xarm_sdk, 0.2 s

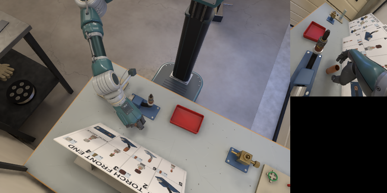R 600 7 75, 0 1 -100, 26 97 1, 51, tips 15 13 124, 24 79 126, 6 79 126, -10 41 61, -22 40 56. Camera 801 180 863, -36 -21 -91, -50 86 -1
arm.set_servo_cartesian([599.9, 6.8, 75.1, 179.6, -0.3, 164.9])
arm.set_gripper_position(449)
arm.move_thumb(15.0, 13.0, 124.5)
arm.move_index(23.6, 78.7, 125.7)
arm.move_middle(5.7, 78.6, 125.6)
arm.move_ring(-10.0, 41.0, 61.4)
arm.move_little(-22.0, 39.9, 56.1)

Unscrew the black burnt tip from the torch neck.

arm.set_servo_cartesian([599.1, 7.3, 107.5, 179.6, -0.4, 166.4])
arm.set_gripper_position(448)
arm.move_thumb(15.0, 13.7, 124.5)
arm.move_index(23.5, 79.0, 125.7)
arm.move_middle(6.7, 79.3, 125.6)
arm.move_ring(-10.0, 41.0, 63.3)
arm.move_little(-21.9, 40.2, 57.6)
